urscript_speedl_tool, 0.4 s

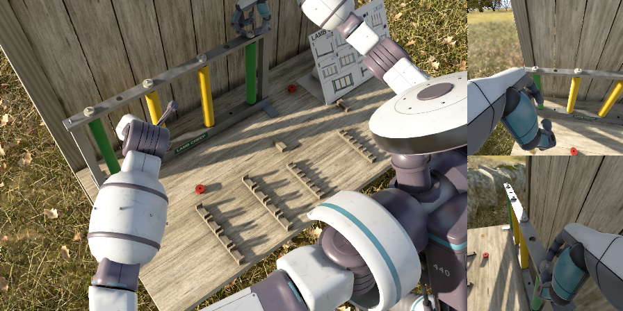R 24 947 1236, -3 93 -38, -100 0 8, 13, tips 24 35 133, 26 80 136, 9 56 78. L -248 892 738, 23 88 40, 86 0 -50, 22, tips 24 -28 134, 25 -87 135, 9 -54 93. Base. Camera 1326, -3 80 60, 100 4 0

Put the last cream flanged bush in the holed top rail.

speedl(in_tool([0.002, 0.002, 0.003, -0.16, 0.01, 0.43]), a=5) # right
rq_move(255) # right
set_thumb([0.000, 0.000, 0.000]) # right
set_index([0.000, 0.000, 0.000]) # right
set_middle([0.000, 0.000, 0.000]) # right
speedl(in_tool([0.000, 0.000, 0.000, 0.00, 0.00, 0.00]), a=5) # left
rq_move(208) # left
set_thumb([0.000, 0.000, 0.000]) # left
set_index([0.000, 0.000, 0.000]) # left
set_middle([0.000, 0.000, 0.000]) # left
set_base([0.000, 0.000, 0.000])
